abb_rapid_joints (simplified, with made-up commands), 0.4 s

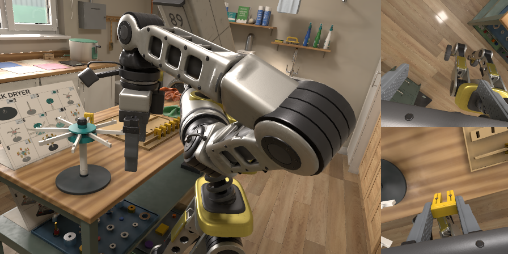R joints 105 92 -83 125 -78 108 69, 294 -378 255, 0 0 -100, -55 -84 0, 35. L joints 26 123 20 131 -34 100 -135, 199 276 387, 0 0 -100, 0 -100 0, 110. Torso joints 415. Base. Camera 141 748 631, -8 -93 -37, -99 4 11
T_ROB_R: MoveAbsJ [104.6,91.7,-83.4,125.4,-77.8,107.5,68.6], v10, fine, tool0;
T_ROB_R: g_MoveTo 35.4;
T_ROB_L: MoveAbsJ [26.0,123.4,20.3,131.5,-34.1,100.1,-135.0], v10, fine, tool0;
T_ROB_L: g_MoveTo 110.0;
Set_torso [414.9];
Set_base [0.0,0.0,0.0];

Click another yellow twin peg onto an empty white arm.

T_ROB_R: MoveAbsJ [105.0,82.0,-80.9,124.7,-74.1,108.3,60.6], v150, fine, tool0;
T_ROB_R: g_MoveTo 25.4;
